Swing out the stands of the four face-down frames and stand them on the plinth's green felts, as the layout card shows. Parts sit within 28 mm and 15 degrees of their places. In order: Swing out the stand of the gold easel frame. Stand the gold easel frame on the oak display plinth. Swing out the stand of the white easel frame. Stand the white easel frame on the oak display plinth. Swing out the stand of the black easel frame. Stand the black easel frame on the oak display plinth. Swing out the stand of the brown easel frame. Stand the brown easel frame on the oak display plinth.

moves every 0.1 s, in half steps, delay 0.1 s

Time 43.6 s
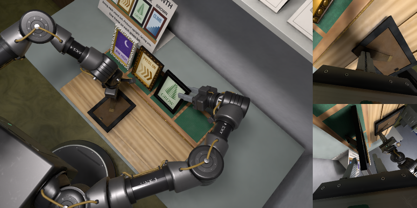C570 R543731343429554545433468433046e546677263 L470768353500600501485501401002e419666367

R501496501 L500496500
R508478500 L499480501
R514456497 L496458502497496497500
R504428490501498499500 L485440508488486492500
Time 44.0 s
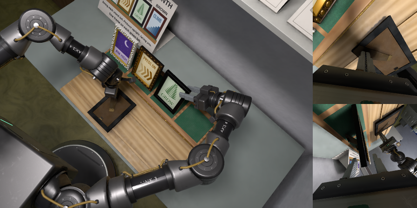C570 R545726343429554545433468433046e546674264 L470764353501600500486500401002e417663368

R485414484505492494500 L471434514480476487500
R454434476515476487500 L460442520470466483500
R428468474528460479500 L453458519463458482500
R426490480533450476500 L450470522458456483500
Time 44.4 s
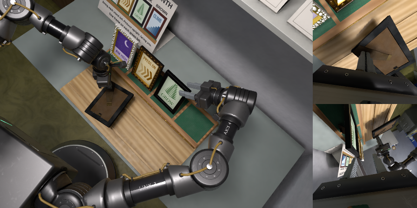C570 R537713338427556540443483420046e547666257 L462752356515597483509481402002e396660386

R432498488535446478500 L450476522454456485500
R428498498535446480500 L448480520451458488500
R418496506536446482500 L446484520452460490500
R411494513536448485500e491480522 L444488522450462492500e374558533
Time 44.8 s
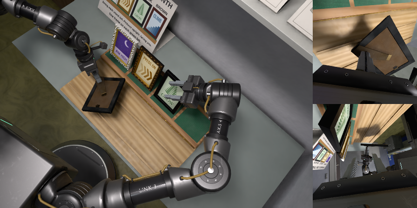C570 R521712338424560525479514403046e545662258 L451747361533585459535448422002e368671400

R406494516536448487500e488480527 L447490522449466493500
R400494522535448492500 L451494520453470497500
R396492526534450493500 L457496520459476500500
R391492532532452495500 L467496515467482500500
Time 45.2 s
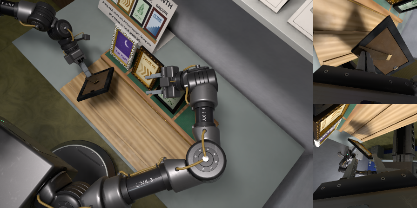C570 R499711342422561510519539410046e542658267 L440746366546567442549426454002e345683403

R392492534531456496500 L478498509477488498500
R398492533530460497500 L489498503
R409492530525466499500
R432494524518476501500
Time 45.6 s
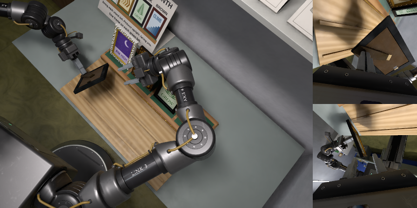C570 R477709350422562499545556430046e535656281 L437746367550561438551422464002e340686403

R454496517511484502500 L501500499499500499500
R476498508506492503500
R492498503
hold
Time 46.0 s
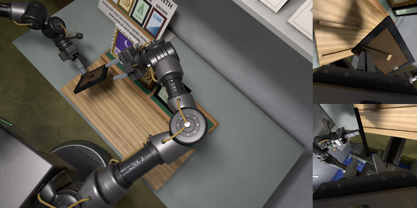C570 R470709352421562496550560437046e533657285 L437746367550560438550421464002e340687403

hold
hold
hold
R501500499
hold
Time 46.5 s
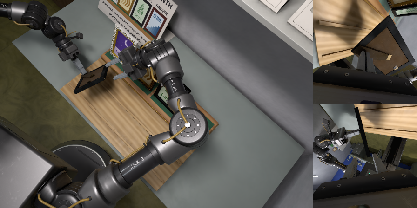C570 R470709352421561497549560437046e533657285 L437746367550560438550421464002e340687403

R501500499
hold
hold
R493510499501500501500
R483520495503500503500
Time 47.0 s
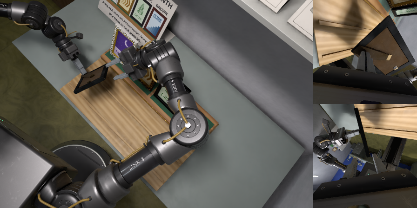C570 R471709352421561497549560437046e533657285 L437746367550560438550421464002e340687403

R471530493504500504500
R464536494504500504500
R460538496
R460532496
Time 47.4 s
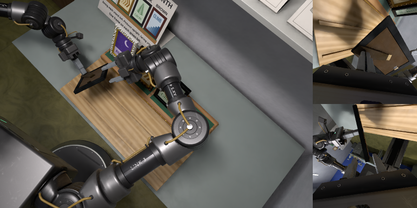C570 R464716351420559498548563439046e535664286 L437746367550560438550421464002e340687403

R469524498
R477516498500500500460e495504509
R490506499500500500460
R499502499500500500460
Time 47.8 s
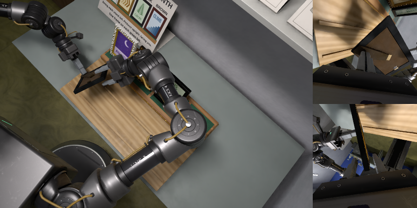C570 R458721351420559498548563439042e534666288 L437746367550560438550421464002e340687403

R501500499500500500465
hold
hold
L499498501500500500500
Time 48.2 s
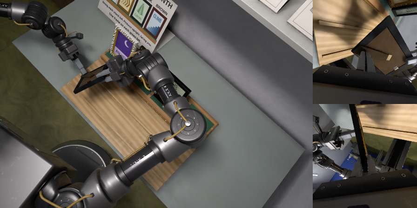C570 R458721351420559498548563439015e534666288 L437746367550560438550421464002e340687403

L496492504507502507500
L493486507518504516500
R501500499500500500500 L493478510525506526500
L492474512531506531500
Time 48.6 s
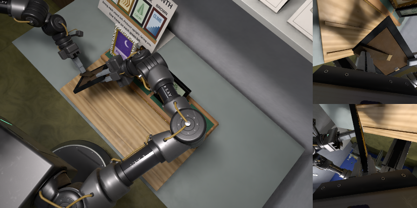C570 R458721351419559498548563439015e534666288 L436744369540573444558433454002e345678403

L493470513534508534500
R499500499 L493468513535508535500e581402477
L495466512537508534500
L497466509535508533500
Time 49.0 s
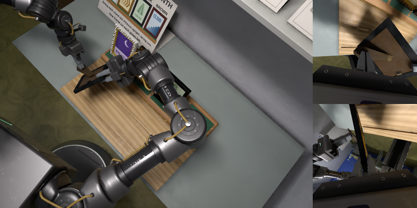C570 R458721351420559499548563439015e534666287 L435737372515593465569465437002e362658398

L500472506528506526500
L500482503519504518524
L499492501510502510500
L499496501
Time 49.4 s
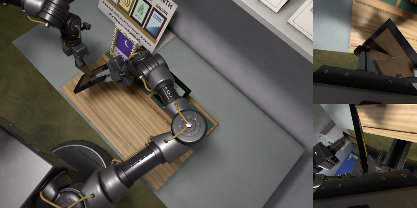C570 R458721350419559498548563439015e534667287 L435733372500598480571486431015e374648392

hold
hold
hold
hold
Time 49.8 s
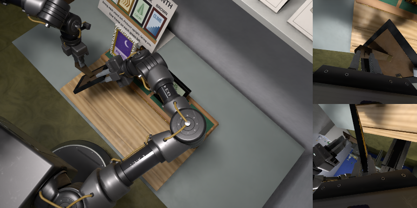C570 R458721351420560498548563439015e534666288 L435733372500598480570486430026e374648392

hold
L500484503
R501498499 L499466507
R518496481497504503500 L500450508
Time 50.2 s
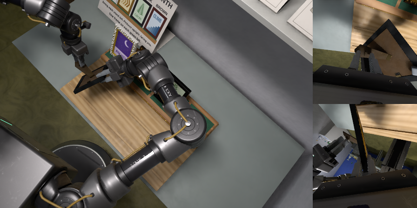C570 R458721351420560498548563439015e534666288 L435731373500598480570486430026e374647392

R538492462492510506500 L500446508
R560490444488516508500 L500454506
R578488431483520509500 L502466504e495468485
R588488423479522511500 L500482503e498476487
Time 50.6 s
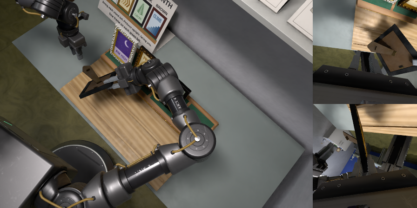C570 R470720340417556502538559428015e543669272 L435720375500598480570486430026e372639388

R592488422478524512500
R596490423475526512500
R598490424474528514500
R601490427472532515500
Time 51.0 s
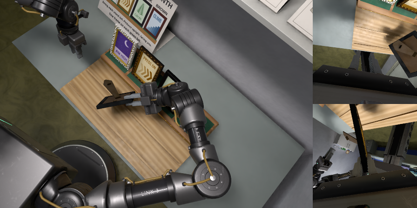C570 R491717323413549509517546413015e549671247 L435719375500598480570486430026e372638388

R602492431471534517500e505504404
R604496435468536517500
R603496442467538518500
R603498451465540520500
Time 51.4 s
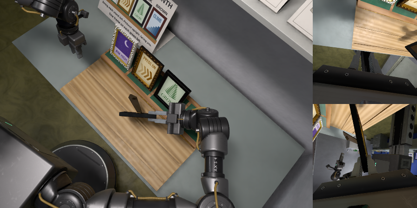C570 R514716309412542523487525404015e549672229 L435719375500598480570486430026e372638388

R603500459463544520500
R602504469461546521500
R598506477461548521500
R596508488461550521500
